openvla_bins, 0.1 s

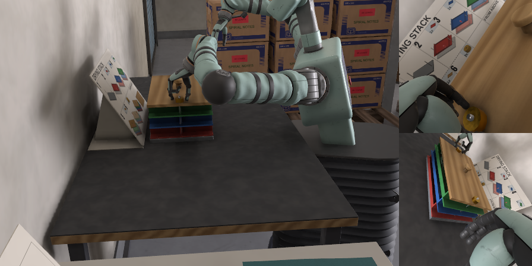R 91 -398 1936, 3 92 39, -67 31 -68, 45, tips 13 11 105, 17 68 105, 3 68 105. L -69 -123 1480, 3 92 40, 97 7 -23, 24, tips 13 -14 105, 13 -65 105, 6 -37 63. Base. Camera 1444, -3 -92 -39

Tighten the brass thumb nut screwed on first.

128 128 128 128 128 128 142 128 128 128 128 128 128 128 128 128 128 128 128 128 128 128 22 128 125 128 128 130 128 128 128 128 128 128 128
